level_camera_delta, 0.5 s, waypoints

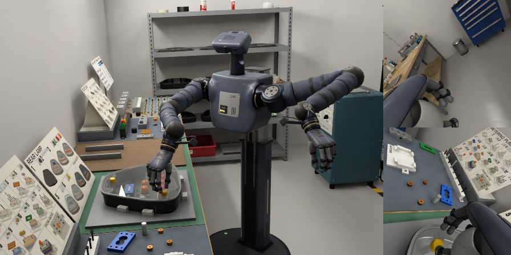R -135 625 1307, -3 100 -4, -58 -5 -82, 27, tips 16 25 125, 24 67 126, 7 67 125, -10 40 66, -21 39 60. L 438 552 1272, 6 98 -18, -29 19 94, 27, tips 15 -26 124, 23 -68 126, 6 -67 126, -10 -40 66, -21 -39 60. Base. Camera 734, -1 29 96, 100 4 0

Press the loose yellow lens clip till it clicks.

R505518507505500497499t499502500i500500500r500500499l500500500 L500500500500500500501t500501500i500500500m500500500r500500500l501500500 B500500500
